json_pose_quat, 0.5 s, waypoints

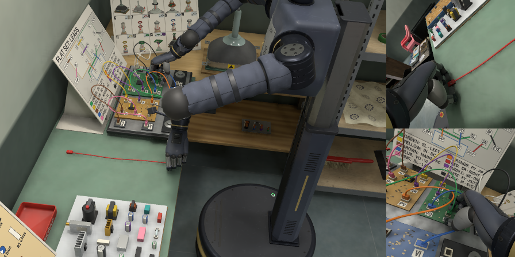R 501 -252 819, 7 28 -96, 100 -8 4, 11, tips 15 28 124, 15 66 125, 6 43 72, -10 41 64, -21 39 58. L 393 161 756, 0 0 -100, -3 -100 0, 10, tips 17 -29 106, 18 -65 108, 6 -44 74, -10 -40 66, -22 -39 60. Base. Camera 308 1279 1899, 1 -76 -65, -99 -8 7
{"right": {"position": [0.501, -0.252, 0.819], "rotation": [0.083, -0.726, -0.672, -0.122], "gripper": 0.011, "thumb": [0.015, 0.028, 0.124], "index": [0.015, 0.066, 0.125], "middle": [0.006, 0.043, 0.072], "ring": [-0.010, 0.041, 0.064], "little": [-0.021, 0.039, 0.058]}, "left": {"position": [0.393, 0.161, 0.756], "rotation": [0.002, -1.000, 0.015, 0.002], "gripper": 0.010, "thumb": [0.017, -0.029, 0.106], "index": [0.018, -0.065, 0.108], "middle": [0.006, -0.044, 0.074], "ring": [-0.010, -0.040, 0.066], "little": [-0.022, -0.039, 0.060]}, "base": [0.000, 0.000, 0.000]}

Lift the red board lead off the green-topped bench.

{"right": {"position": [0.500, -0.262, 0.840], "gripper": 0.013, "thumb": [0.016, 0.028, 0.124], "index": [0.015, 0.067, 0.125], "middle": [0.006, 0.043, 0.074], "ring": [-0.010, 0.040, 0.066], "little": [-0.022, 0.039, 0.060]}, "left": {"position": [0.394, 0.161, 0.755], "gripper": 0.002, "thumb": [0.017, -0.034, 0.106], "index": [0.018, -0.057, 0.108], "middle": [0.006, -0.044, 0.075], "ring": [-0.010, -0.041, 0.066], "little": [-0.021, -0.039, 0.060]}}
